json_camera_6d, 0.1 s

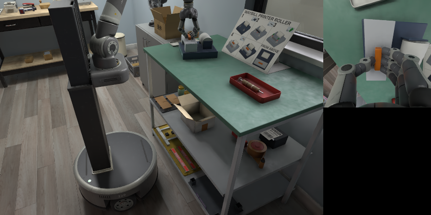R 181 -484 1501, 8 81 57, 99 -10 1, 12, tips 0 -16 173, 30 19 177, 0 19 177, -30 19 177. Base. Camera 1478, -3 -82 -57
{"arm": {"position": [0.181, -0.484, 1.501], "rotation": [-0.067, -0.571, 0.818, 0.995, -0.102, 0.010], "gripper": 0.012, "thumb": [0.000, -0.016, 0.173], "index": [0.030, 0.019, 0.177], "middle": [0.000, 0.019, 0.177], "ring": [-0.030, 0.019, 0.177]}, "base": [0.000, 0.000, 0.000]}

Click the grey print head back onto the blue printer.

{"arm": {"position": [0.180, -0.475, 1.507], "rotation": [-0.068, -0.572, 0.817, 0.995, -0.102, 0.010], "gripper": 0.000, "thumb": [0.000, 0.006, 0.163], "index": [0.030, 0.006, 0.172], "middle": [0.000, 0.003, 0.171], "ring": [-0.030, 0.006, 0.172]}, "base": [0.000, 0.000, 0.000]}
